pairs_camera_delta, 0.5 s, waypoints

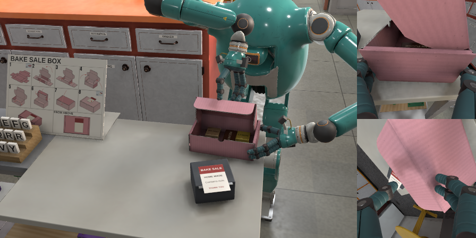R 164 -74 1234, -18 98 13, 70 4 72, 67, tips 0 -43 146, 12 42 147, -12 42 147. L 268 77 1317, -88 16 45, 31 -53 79, 126, tips 0 82 141, 12 -80 142, -12 -78 143. Base. Camera 1600, -5 -83 -55

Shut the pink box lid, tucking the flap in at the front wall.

R: position x=-3 y=+18 z=+9 rotation rx=+12.9 ry=+2.5 rz=-13.8 grip=+1 thumb thumb_x=+0 thumb_y=+0 thumb_z=+0 index index_x=+0 index_y=+0 index_z=+0 middle middle_x=+0 middle_y=-1 middle_z=+0 | L: position x=+0 y=+0 z=+0 rotation rx=-0.2 ry=+0.1 rz=+0.0 thumb thumb_x=+0 thumb_y=-14 thumb_z=+6 index index_x=+0 index_y=+5 index_z=+3 middle middle_x=+0 middle_y=+17 middle_z=+6 | base forward=+0 left=+0 turn_left=+0.0
